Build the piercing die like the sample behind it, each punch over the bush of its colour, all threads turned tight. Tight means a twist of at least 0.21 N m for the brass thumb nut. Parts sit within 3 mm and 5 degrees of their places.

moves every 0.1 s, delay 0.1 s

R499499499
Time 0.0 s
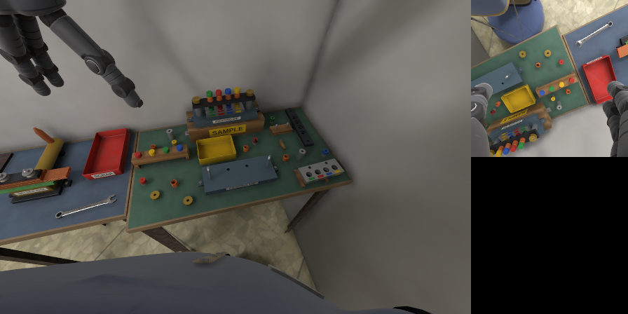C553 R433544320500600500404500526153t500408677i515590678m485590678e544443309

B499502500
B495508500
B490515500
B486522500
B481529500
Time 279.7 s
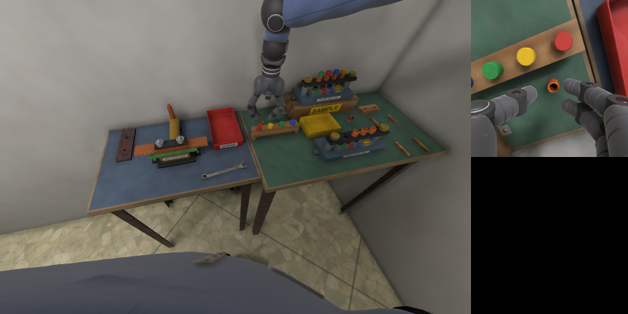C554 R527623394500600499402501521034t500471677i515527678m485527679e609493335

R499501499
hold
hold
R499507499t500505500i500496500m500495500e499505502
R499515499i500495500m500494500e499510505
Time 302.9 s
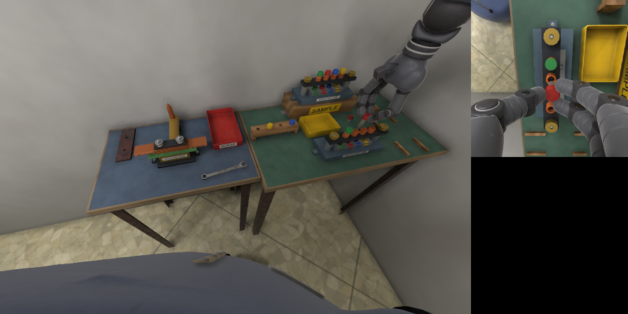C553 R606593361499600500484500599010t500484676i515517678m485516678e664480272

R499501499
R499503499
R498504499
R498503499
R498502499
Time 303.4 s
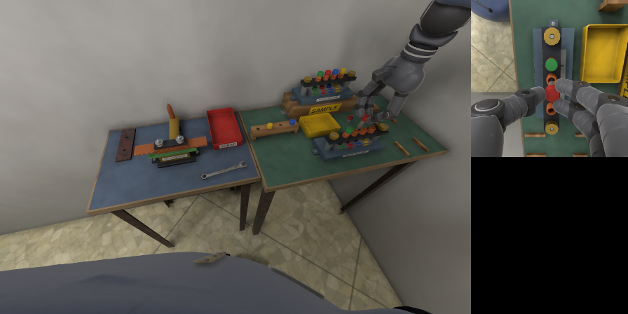C553 R606594361499600500484500599010t500484676i515517678m485516678e664481273

R499503499
R499507499
R499511499
R499516499e503509505
R498520499e503510506
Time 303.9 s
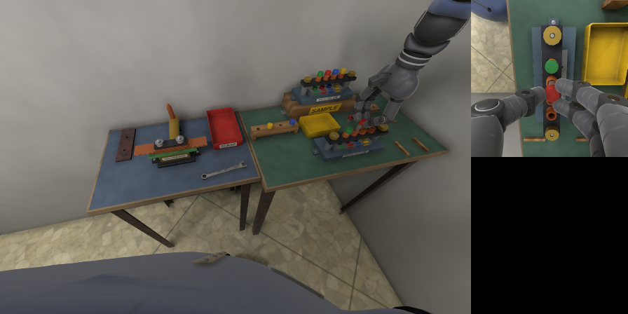C553 R606599361499600500484500599010t500484676i515517678m485516678e665483274

R498516499e503510505
R499509499e503507502
R499503499
R499500499
hold
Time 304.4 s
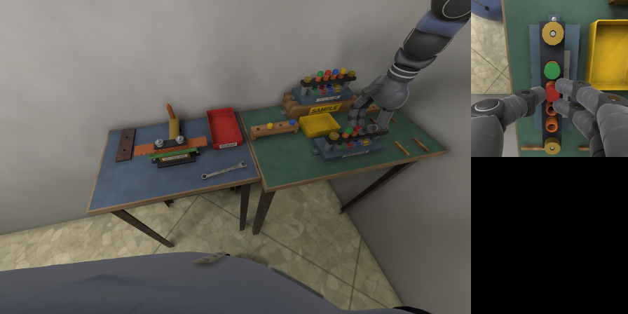C553 R605606361499600500484500599010t500484676i515517678m485516678e666486276

hold
Rt500504499i500497499m500497499
Rt500500499i500499500m500499500
Rt500499500i500502500m500502500
Rt500497500i500503500m500503500
Rt500497500i500504500m500504500
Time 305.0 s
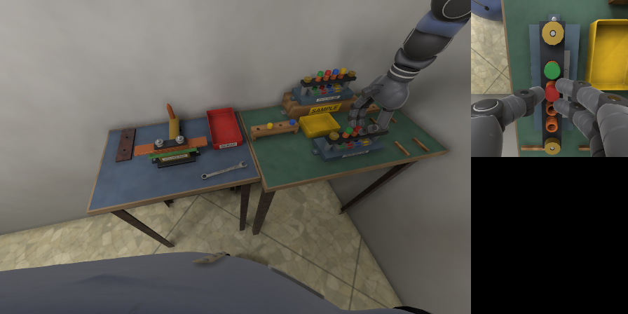C553 R605606361499600500484500599013t500482676i515518678m485517678e666486276

Rt500492500i500507500m500507500
Ri500505500
hold
hold
hold
hold
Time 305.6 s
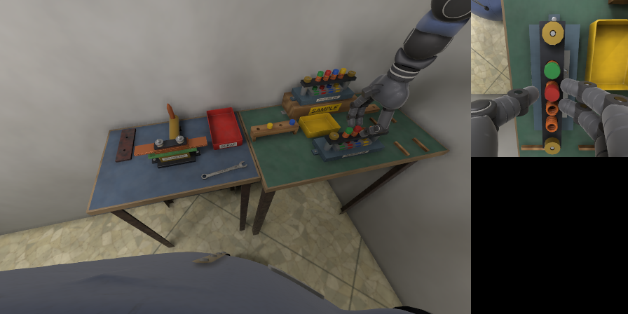C553 R605606361499600500484500599028t500474676i515525678m485525678e666486276

hold
R499495499
R499490499
R493485502
R484483507500498500500
R473487512500494500500e484490518
R463496517500492500500e478491528
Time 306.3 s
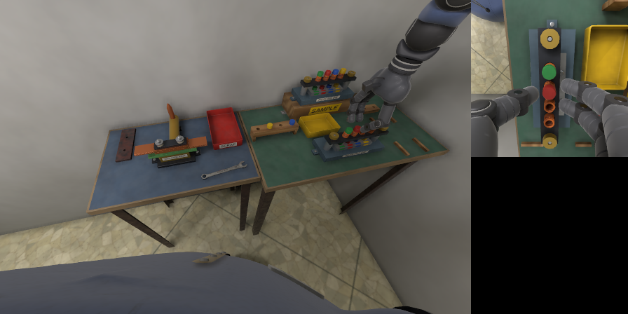C553 R603601362499600500483500599028t500474676i515525678m485525678e664484277

R458503519500490500500e475496534
R457507520501489500500e475500535
R457509519501488500500e475502535
R458510518501487500500e474503535
R459512519501488500500e473505534
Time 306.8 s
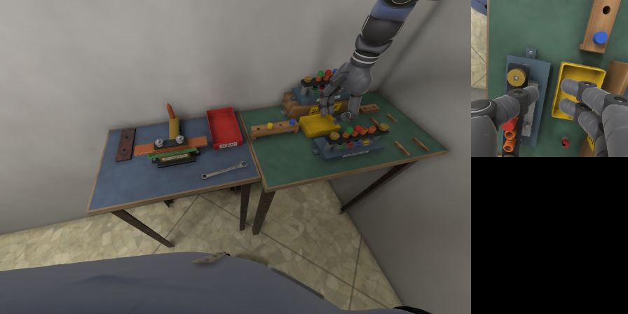C553 R581603373500600499464500593029t500474676i515525678m485525678e649480295

R459512519501489500500e473506533
R461513517501490500500e475508530
R466513515501493501500e478509526
R476513510500495501500
R487510506
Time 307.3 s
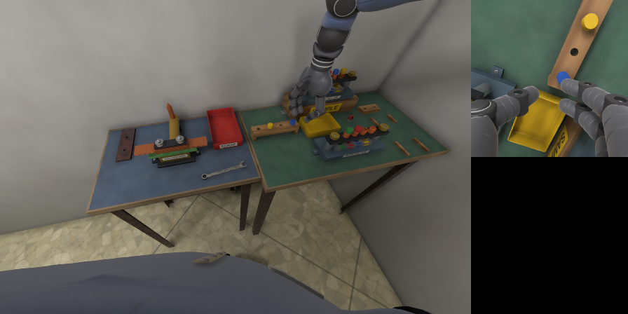C554 R560611383500600500447500585029t500474676i515525678m485525678e634482313

R494507501501499500500
R497502499
hold
hold
hold
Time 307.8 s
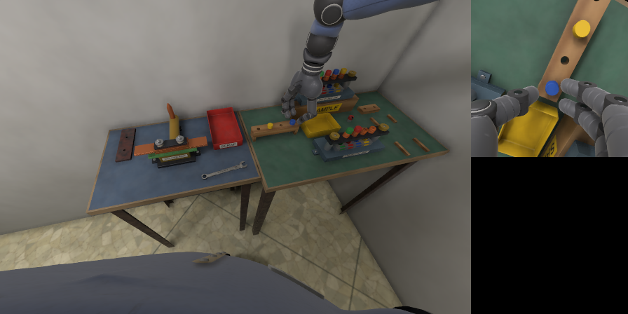C553 R556614384500600500444500583029t500474676i515525678m485525678e631484317

R499506500t500505500i500496500m500495500
R498512500
R499511499t500505500i500496500
R499507499t500505500i500495500m500495500
R499503499t500505500m500495500
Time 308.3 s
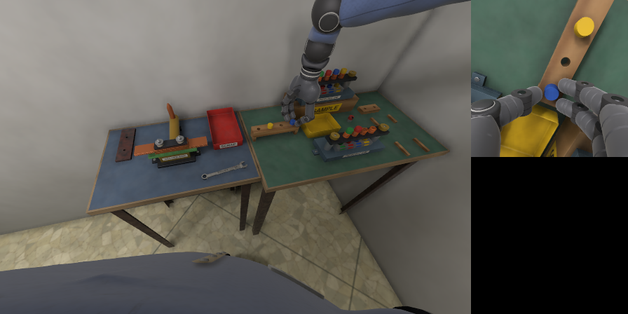C554 R556619384500600500444500583019t500479676i515521678m485520678e631487318

Rt500505500i500496500m500495500
Rt500499500i500495500m500495500
R499499499t500501500i500499500m500499500
Rt500504498i500499499m500498499
Rt500508497i500497498m500497498
Rt500509497i500495498m500495498
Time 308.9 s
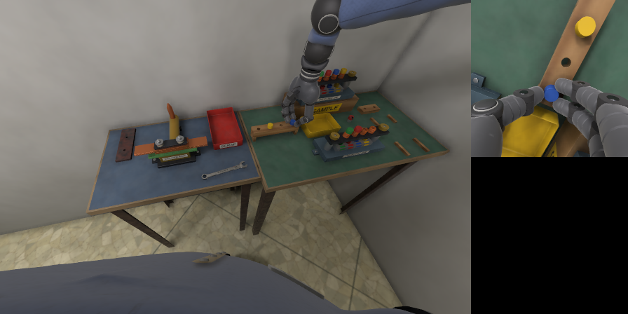C553 R556620384500600500444500583013t500481677i515517678m485516678e632488318

hold
hold
R499498500
R499493500e500497498
R498486500e500492495
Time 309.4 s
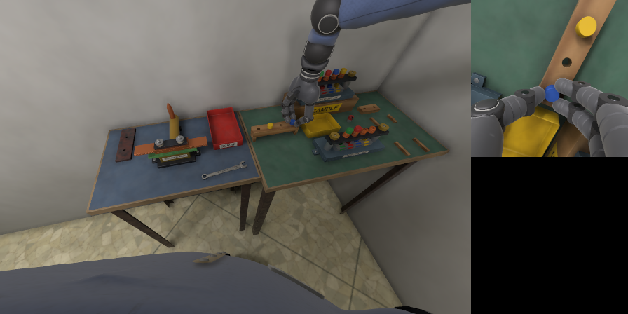C553 R556620384500600500445500583011t500483676i515517678m485516678e631488318

R498475499e500488492
R499465498e501483488
R502457498500501500500e502480485
R506455497500502500500e504480482
R518463492500504500500e513485477
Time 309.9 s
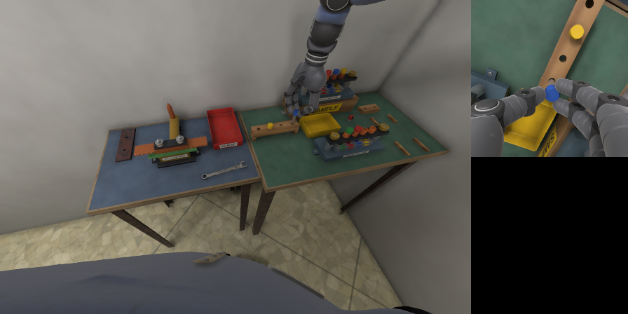C554 R557605384500600501445499584011t500483676i515517678m485516678e631479312

R531472487499507500500e522491472
R540480485499509500500e527496470
R542486484500509500500e528500470
R542489483500510500500e528502470
R542491482499511499500e527504471
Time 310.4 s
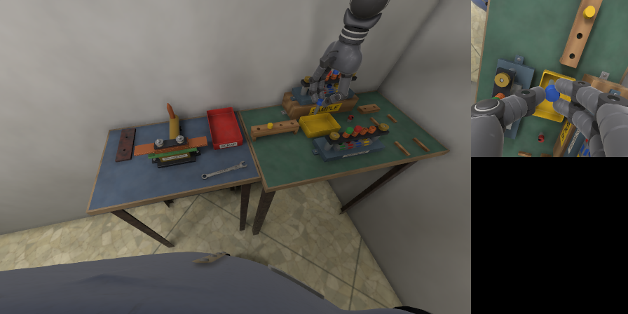C553 R575591378499600501456499590011t500483676i515517678m485516678e643473296

R542493483499511499500e526506472
R543495483499511499500e525507471
R543497483500510499500e525508470
R542499483500509499500e524510471
R538503485500507500500e521511475
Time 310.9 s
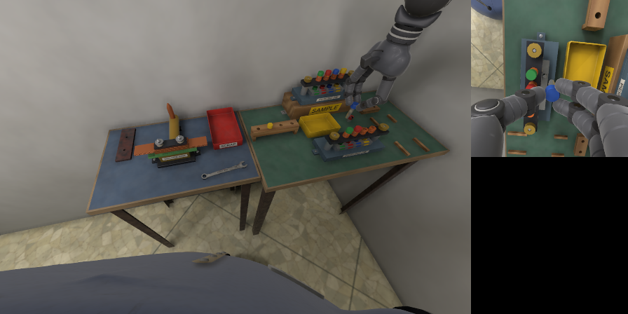C553 R599588368499600501476499597011t500483676i515517678m485516678e658476278

R531506487499505500500
R519508491499503499500
R508509496
R501505499500501499500
hold
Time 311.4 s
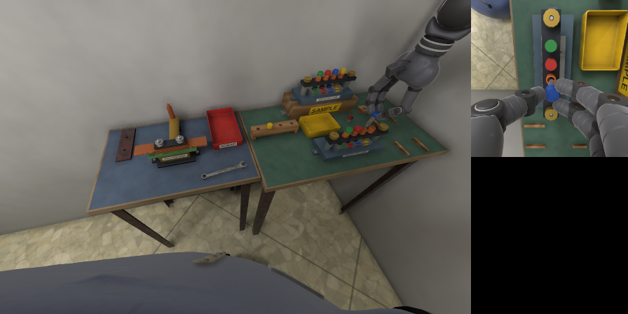C553 R614592363499600500484500599011t500483676i515517678m485516678e666481270

hold
hold
R499498499
R499499499
R499501499
R498503499
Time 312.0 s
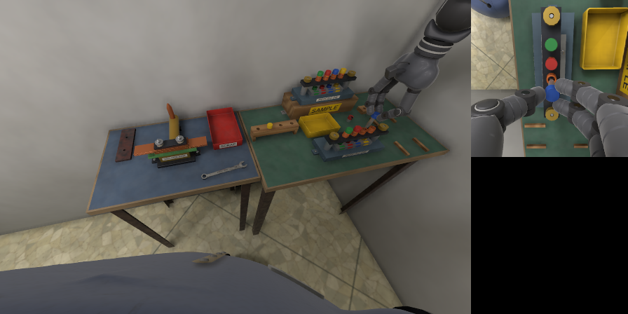C553 R614593363499600500485500599011t500483676i515517678m485516678e666481270

R498503499
R499503499
R499503499
R499505499
R499509500
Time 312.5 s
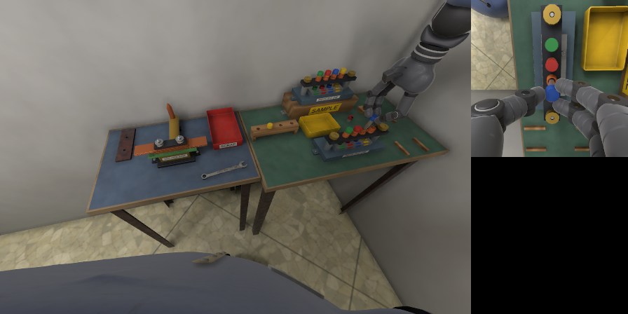C553 R614596363499600500485500599011t500483676i515517678m485516678e667483270

R499514500e502507504
R499518499e503509505
R498518499e504510505
R499513499
R499506499
